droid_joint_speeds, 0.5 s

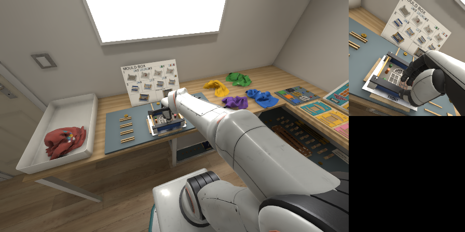R joints 1 -24 141 -11 27 2, 482 6 125, 5 2 -100, 99 -10 5, 21, tips 21 45 177, 34 87 178, 9 88 178, -14 57 94, -30 56 84. Torso joints 403. Base. Camera 15 130 669, 64 -23 -73, -34 -94 0

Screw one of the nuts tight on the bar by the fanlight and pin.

[0.00, -0.01, -0.01, -0.01, 0.01, 0.00, 0.81, -0.001, -0.015, 0.004, -0.002, 0.021, 0.005, -0.001, -0.011, -0.009, 0.000, 0.000, 0.000, 0.000, 0.000, 0.000, 0.000, 0.000, 0.000, 0.000]
